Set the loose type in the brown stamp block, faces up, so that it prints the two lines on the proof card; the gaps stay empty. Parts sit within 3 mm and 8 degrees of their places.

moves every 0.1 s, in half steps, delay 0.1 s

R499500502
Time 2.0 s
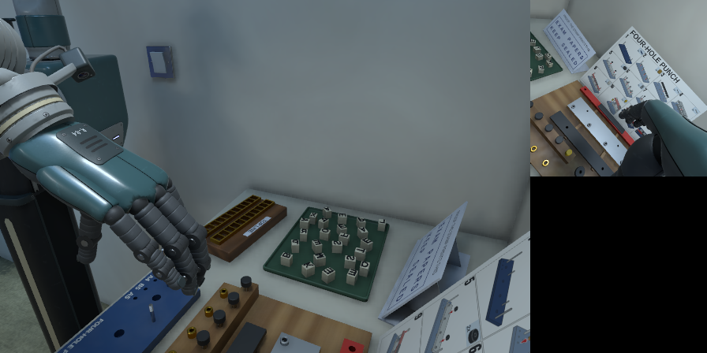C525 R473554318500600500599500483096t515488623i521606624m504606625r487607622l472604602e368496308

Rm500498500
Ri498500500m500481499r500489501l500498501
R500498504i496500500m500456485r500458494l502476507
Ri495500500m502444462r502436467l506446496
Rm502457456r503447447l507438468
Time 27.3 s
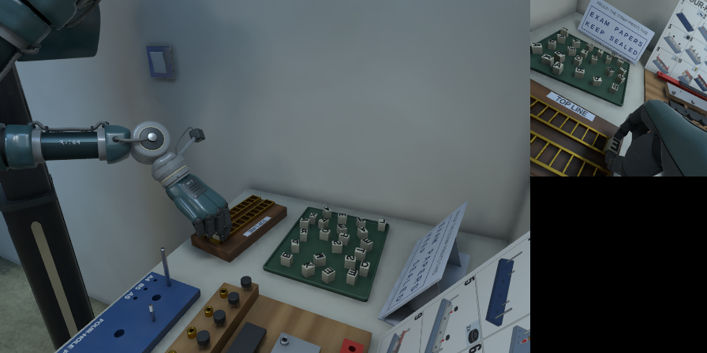C525 R477600397511598514582499443009t516530624i516563625m506545563r490543556l478542551e377537371

R501500503t500498500i500502500
Rt500497500i500503500
Ri500502500
Rt500498500m500499502r500499501l500499501
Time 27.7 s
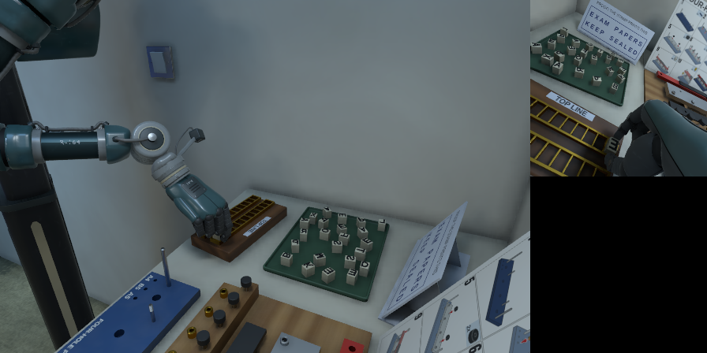C525 R477600396511598514582499442013t516528624i516566625m506545563r490543556l478542551e377537371

Ri500501500m500499505r500497503
R499496502t499499500m500500506r500498506l501498505
R501480503i499501500m500500506r500499504l501499504e509492475
R507462504r500500503l501499506e526490450
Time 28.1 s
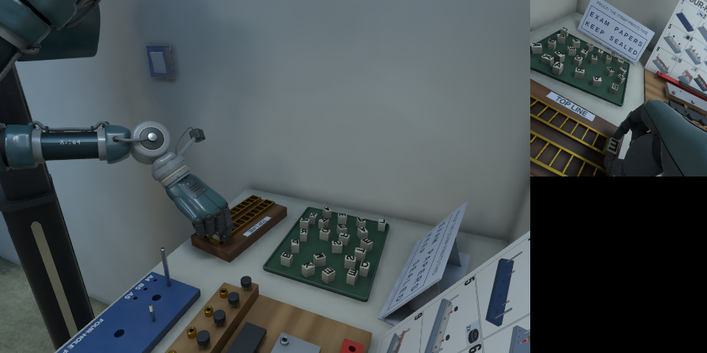C525 R477599397511598514582499442014t516527624i516567625m506544568r490540560l478540554e377537370

R535450515500494500500r500500502e571502423
R567450529500490500500m500500502l501499504e609526429
R598464542499486502500m500500502r500500502l500500502e633550460
R612482550499484502500m500500502r500500502e637562497
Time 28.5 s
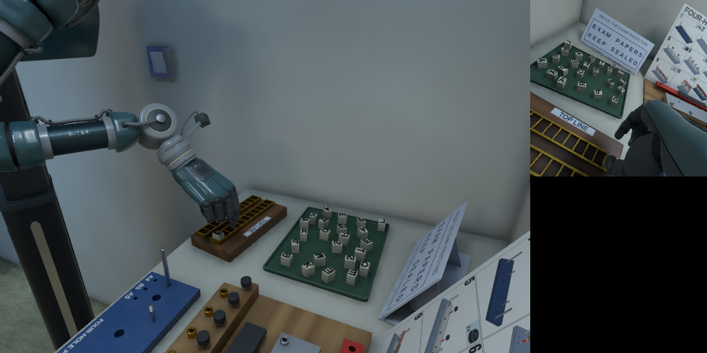C525 R485590400511598514584499446015t515526624i515568625m506544571r490540563l479539559e396541358

R618496555500484500500m500500502r500500502e636560515
R619506554500484500500r500500502e630550523
R616518552500484500500m500500502e622536528
R607530547500486500500e607526531
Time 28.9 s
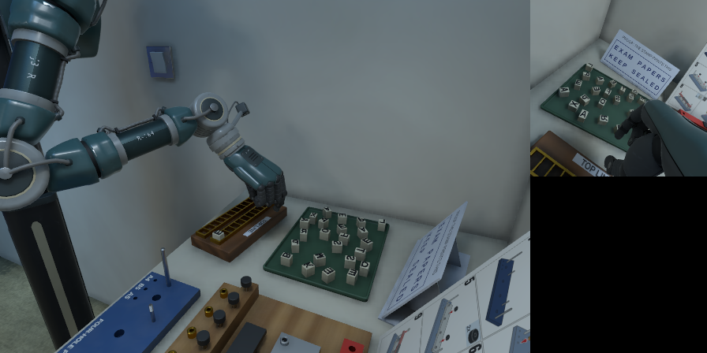C525 R512591412508599515590500457014t515526624i515568625m507544573r490540566l478539559e422552363

R580542536500488500500
R551548524
R522540510501496498500
R502530504
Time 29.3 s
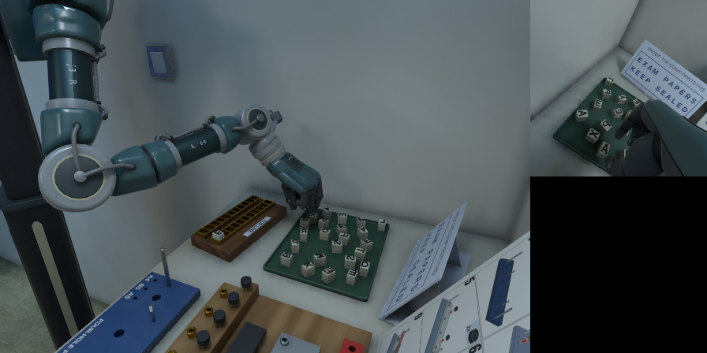C525 R524600417506599516593500462014t515526624i515568625m507544574r490540566l478539559e433555368

R497514501
R497506501
hold
hold
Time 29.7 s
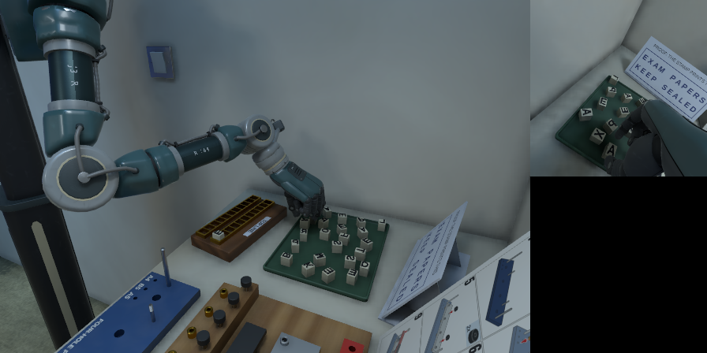C525 R524602417507599516593500462014t515526624i515568625m507544574r490540566l478539559e432555368

hold
hold
R497498501
R496498500
R496498500
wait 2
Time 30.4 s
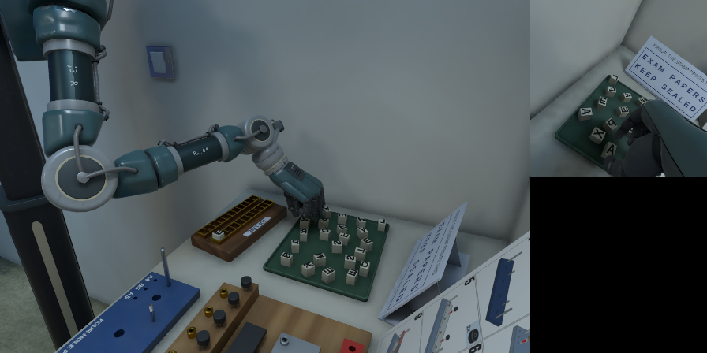C525 R524602417507599516593500462014t515526624i515568625m507544574r490540566l478539559e432555368

R497500501
R495504502500498500500
R495512502
R497518501
R499518502
R499512502t500502500i500498500
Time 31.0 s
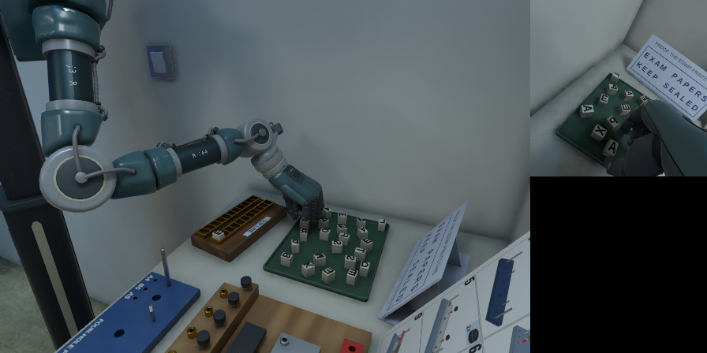C525 R524605417506599516593500463014t515526624i515568625m507544574r490540566l478539559e431555368

R497506501t500504500i500496500
Ri500496500
Rt500504500i500496500
Rt500503500i501496500
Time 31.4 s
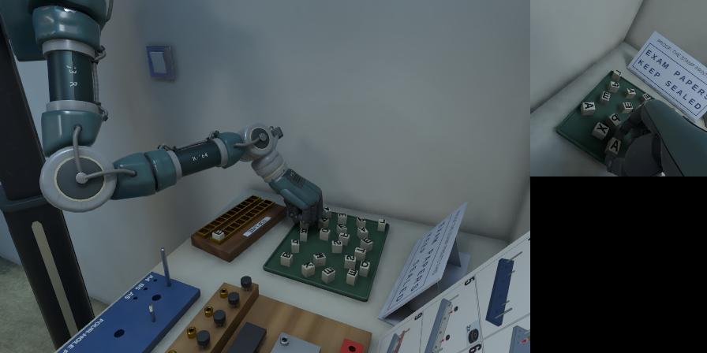C525 R524606417507599516593500463009t515530624i515564625m507544574r490540566l478539559e431555368

Rt500503500i501495500
Rt500501499i500498499
Rt500506498i500494498m500500498r500500499l501500499
Rt501512496i501490496m500500497r500500497l501500497
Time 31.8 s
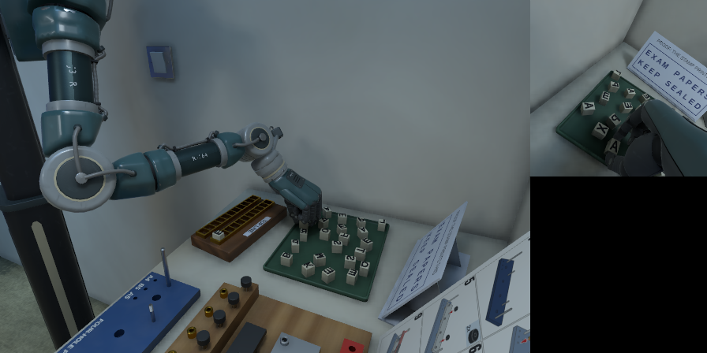C525 R524606417507599516593500463008t515530624i515562625m507544574r490540566l478539559e431555368

Ri502489497
R499496502t501512497m500500497r500500497
R499480502m500500497r500500497l501500498
R496458500m500500497l501501498
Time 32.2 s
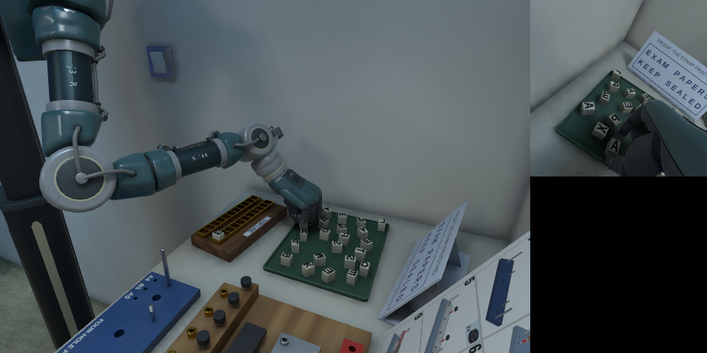C525 R524606417506599516593500463006t515532624i516562625m507544571r490540562l479539557e431555368

R478432494500504500500i501489496m500500497r500500497l500500498e496488479
R457416487500506500500m500500497r500501497l500500498
R423424477500512500500
R395448470500516500500m500500497r500501498l500501498
